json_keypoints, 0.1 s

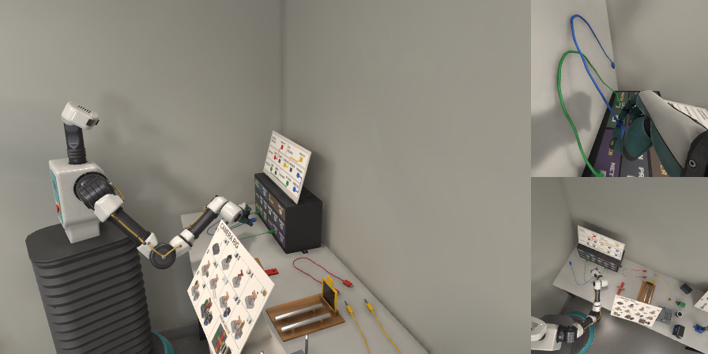R 634 -286 84, 74 -6 -67, 22 96 16, 8, tips 18 30 108, 18 61 109, 6 45 63, -10 43 55, -22 42 50. Base. Camera -197 -1491 824, 57 75 -33, 79 -61 -2
{"arm": {"points": [545.2, -279.3, 165.2, 630.4, -300.0, 82.1, 636.6, -272.9, 86.5], "thumb": [17.9, 29.9, 107.8], "index": [17.8, 60.9, 109.1], "middle": [6.4, 45.3, 62.8], "ring": [-10.1, 43.0, 55.3], "little": [-22.0, 42.0, 50.4]}, "base": [0.0, 0.0, 0.000]}

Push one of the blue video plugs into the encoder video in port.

{"arm": {"points": [546.3, -280.6, 164.4, 632.2, -297.4, 81.7, 636.7, -278.1, 84.8], "thumb": [17.9, 39.0, 102.7], "index": [19.7, 49.9, 103.0], "middle": [6.4, 45.2, 62.9], "ring": [-10.7, 42.8, 55.5], "little": [-21.6, 42.0, 50.5]}, "base": [-0.3, 0.3, 0.001]}
